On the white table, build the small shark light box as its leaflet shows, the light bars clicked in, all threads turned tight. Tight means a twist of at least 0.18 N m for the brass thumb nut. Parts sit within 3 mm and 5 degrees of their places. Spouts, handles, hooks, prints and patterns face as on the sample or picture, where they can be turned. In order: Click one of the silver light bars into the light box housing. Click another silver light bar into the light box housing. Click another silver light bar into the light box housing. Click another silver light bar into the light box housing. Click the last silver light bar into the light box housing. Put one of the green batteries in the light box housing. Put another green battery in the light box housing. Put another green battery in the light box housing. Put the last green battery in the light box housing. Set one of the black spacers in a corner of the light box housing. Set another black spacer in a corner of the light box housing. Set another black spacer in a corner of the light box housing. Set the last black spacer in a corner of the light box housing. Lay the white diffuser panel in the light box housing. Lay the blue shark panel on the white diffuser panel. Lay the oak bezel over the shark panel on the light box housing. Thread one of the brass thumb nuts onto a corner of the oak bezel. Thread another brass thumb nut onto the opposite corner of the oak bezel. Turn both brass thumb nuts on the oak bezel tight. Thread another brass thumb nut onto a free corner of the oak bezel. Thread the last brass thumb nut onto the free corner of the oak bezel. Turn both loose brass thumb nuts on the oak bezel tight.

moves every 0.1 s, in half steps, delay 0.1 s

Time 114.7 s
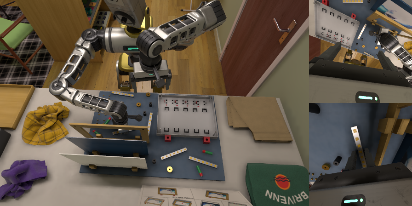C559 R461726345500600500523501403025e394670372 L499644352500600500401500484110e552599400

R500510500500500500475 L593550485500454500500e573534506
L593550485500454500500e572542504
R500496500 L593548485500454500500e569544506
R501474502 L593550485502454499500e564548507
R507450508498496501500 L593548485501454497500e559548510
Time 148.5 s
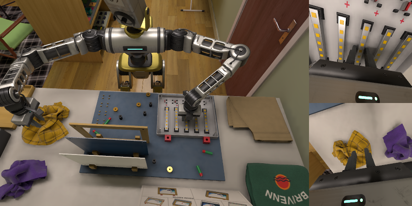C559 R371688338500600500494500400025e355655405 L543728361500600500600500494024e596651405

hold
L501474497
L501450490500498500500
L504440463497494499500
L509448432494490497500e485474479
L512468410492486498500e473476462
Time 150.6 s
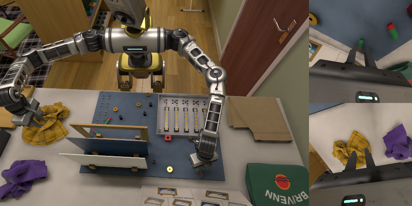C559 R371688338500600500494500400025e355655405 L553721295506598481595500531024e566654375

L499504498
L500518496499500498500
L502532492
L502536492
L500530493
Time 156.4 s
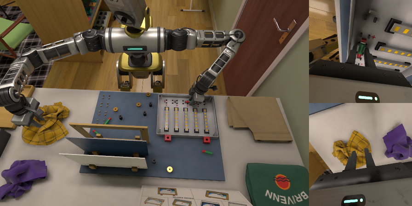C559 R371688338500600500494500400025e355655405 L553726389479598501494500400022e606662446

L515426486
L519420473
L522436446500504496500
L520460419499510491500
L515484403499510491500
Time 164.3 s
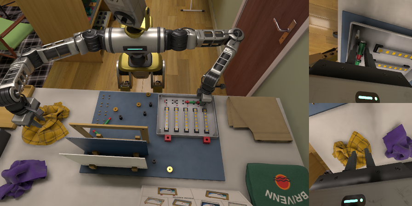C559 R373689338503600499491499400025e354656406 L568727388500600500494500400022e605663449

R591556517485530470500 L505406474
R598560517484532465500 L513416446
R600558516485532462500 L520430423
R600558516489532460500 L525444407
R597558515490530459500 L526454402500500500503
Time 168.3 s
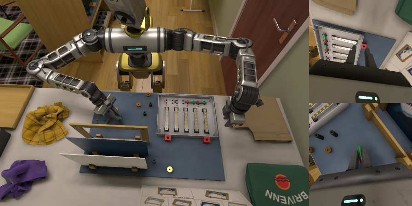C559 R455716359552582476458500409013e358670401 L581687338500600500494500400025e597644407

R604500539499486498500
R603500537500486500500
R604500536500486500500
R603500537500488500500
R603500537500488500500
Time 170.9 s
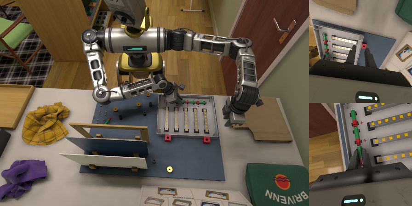C559 R539725389558581497495500400013e437684373 L580687338500600500494500400025e597644407

R491542496501502509500
R491542496502502511500
hold
hold
hold
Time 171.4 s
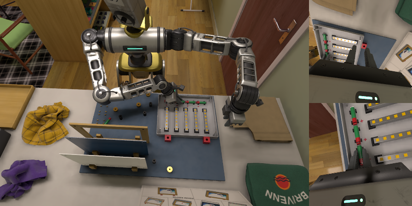C559 R539727390558581497495500400013e437685373 L580687338500600500494500400025e597644407

R495520496501502506500
R498506497500500504510
R499504498499500503508
hold
R500500500
R500498500
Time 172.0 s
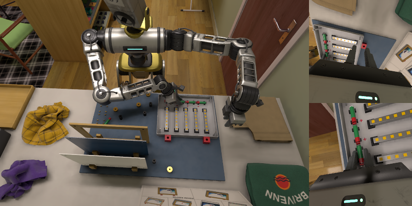C559 R539727389557582497495500400021e437685373 L580687338500600500494500400025e596644407

R500484500
R503470501
R503476501
hold
hold
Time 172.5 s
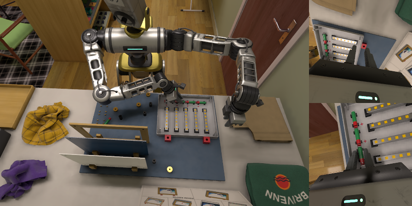C559 R539723389557582497495500400021e438683372 L581687338500600500494500400025e596644407

R500500500502500499479
hold
R500500500500500500500
hold
R498502501
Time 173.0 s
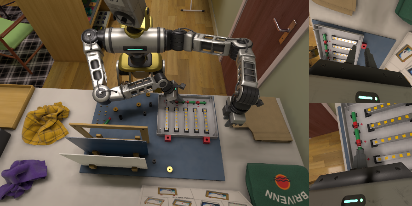C559 R539723389557582497495500400000e438683372 L581687338500600500494500400025e596644407

R497514499499500503500
R495526499500502504500
R494530497500502504500
R492540498501500506500
R491542496
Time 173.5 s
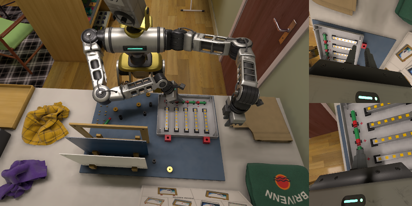C559 R539724389557582497495500400000e438683373 L580687338500600500494500400025e597644407

R491542496501502509500
hold
hold
R496522498501500506500
R500504500502500503500
R502500499
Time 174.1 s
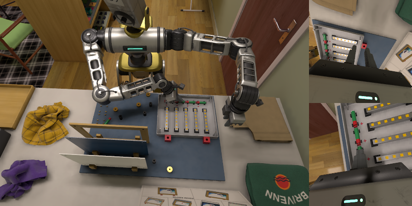C559 R539724389558581497495500400000e437684373 L581687338500600500494500400025e597644407

hold
hold
R500500500
R498498501
R484482500
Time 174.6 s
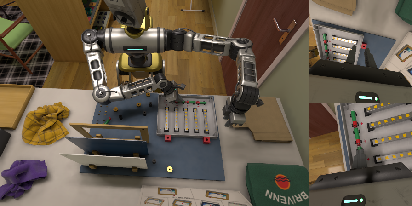C559 R539724389557582497495500400000e438683373 L581687338500600500494500400025e596644407

R464464498501502502500
R438462490508516507500
R419470480518534515510
R406484474525548520507
R400494471527556523500
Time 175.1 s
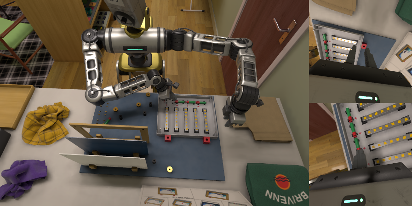C559 R524716386551586496478508403009e426680369 L581687338500600500494500400025e597644407

R396500468527560523505
R398502467524562525506
R398504467521564525500
R396502468519564524503
R395502466514566524500
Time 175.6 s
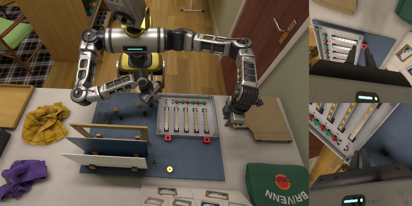C559 R499716379531595494432517429010e413678369 L581687338500600500494500400025e597644407

R397502465511566523503
R397502465509566523500
R396500468504566523503e442478511
R396498468500566523500e441454509
R396498468499566522500e443448513
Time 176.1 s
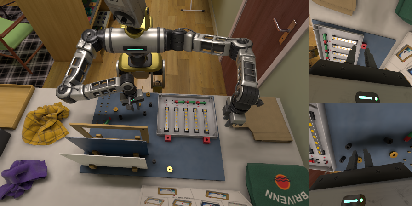C559 R468716369503600492401502489019e394672372 L581687338500600500494500400025e597644407

R398500467496566521500e445446516
R400500468491566521505e450446518
R411504471489560520500e461452516
R426510476489552518500e473472513
R447518485494530510500e478490513
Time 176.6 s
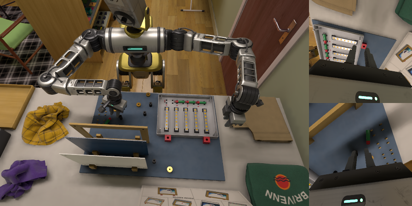C559 R443716361479597490413486547024e382660377 L581687338500600500494500400025e597644407

R466526490498510504500
R484518493
hold
hold
hold
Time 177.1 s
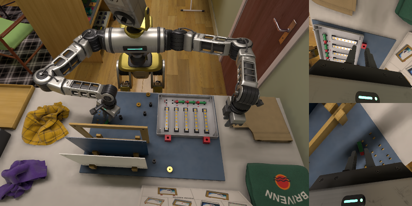C559 R436720359476597490418485555024e379661378 L581687338500600500494500400025e597644407

R497518499500498500500
R492534498502498499500
R489538497502498499500
R492530498
R496518498
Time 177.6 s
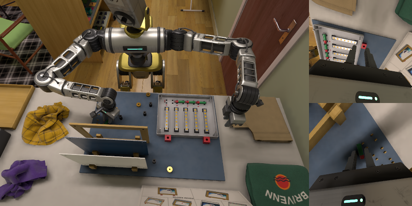C559 R435726359476597491417485553024e378663379 L581687338500600500494500400025e597644407

R497510499500500500476
hold
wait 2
R501498502
R509476504
R523452508500496500500
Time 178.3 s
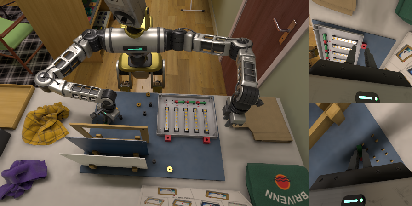C559 R434728359476597491417485553012e378665380 L581687338500600500494500400025e597644407

R547442517505480497500
R571448526511462496500
R588468532514442492500
R600488537516430491500
R604500539515426489500
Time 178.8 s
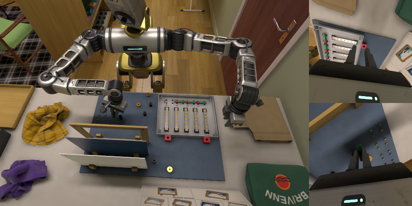C559 R451716365483598491403485522012e391660372 L581687338500600500494500400025e597644407

R605502538512428488500
R605502538509428488500
R604500539507426489500
R604500539505426488500e581500488
R605500538504426486500
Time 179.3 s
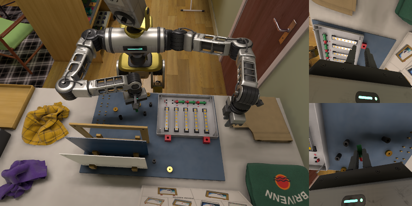C559 R480716375497600494411495454012e412662367 L581687338500600500494500400025e597644407

R605500538501426486500
R604500539498426485500
R604500539496426486500
R603500537494428485500
R591508533494432485500
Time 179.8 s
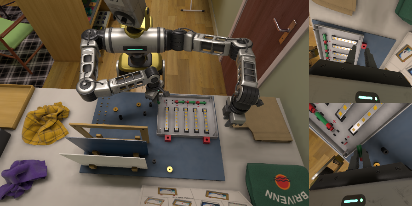C559 R505716385511599497455502411012e430663367 L581687338500600500494500400025e596644407

R573516527492442486500
R547528517495466491500
R524536509498488497500
R509526504
hold
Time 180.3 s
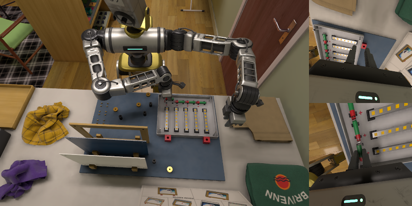C559 R522722391521598499495500400012e442667370 L581687338500600500494500400025e597644407

R499500498
hold
hold
hold
R502506499
R502512496
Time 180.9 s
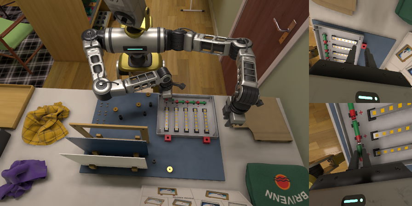C559 R522723391521598499494500400012e442667370 L581687338500600500494500400025e597644407

R503516498
R500518500
R500524500
R499526498499500503500
R497526499
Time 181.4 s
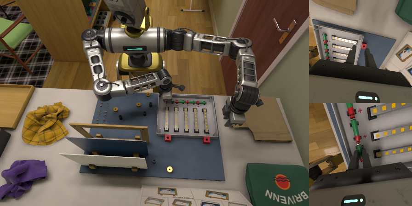C559 R522726391521598499494500400012e442669370 L580687338500600500494500400025e596644407

R495532499
R495530499502500503500
hold
hold
R497514499499500503500
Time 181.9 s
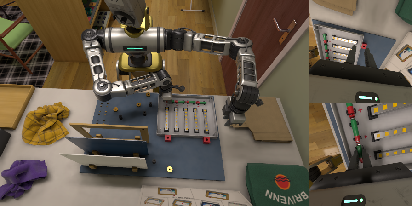C559 R523727391521598499495500400013e442670370 L580687338500600500494500400025e597644407

R500504500499500503510
R500502500
hold
R498500501500500500500
hold
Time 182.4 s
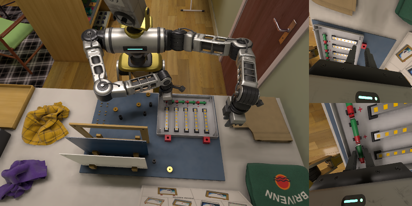C559 R523728391520598499495500400023e442670370 L581687338500600500494500400025e597644407

hold
hold
R496474500
R487446498
R472424496
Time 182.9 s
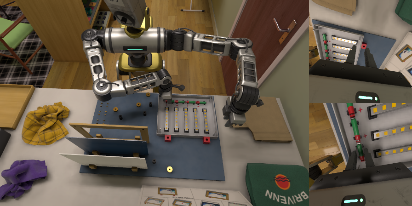C559 R521722390521598499495500400023e441667370 L581687338500600500494500400025e597644407

R455420494500500504503
R429438486501500513500
R409466479502500524500
R404496475503500529500
R413518479501500525500
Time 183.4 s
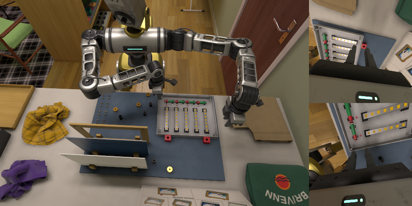C559 R505709387509600499494500400026e432659367 L581687338500600500494500400025e597644407

R444536487500500516500
R474540495
R492528498
hold
hold
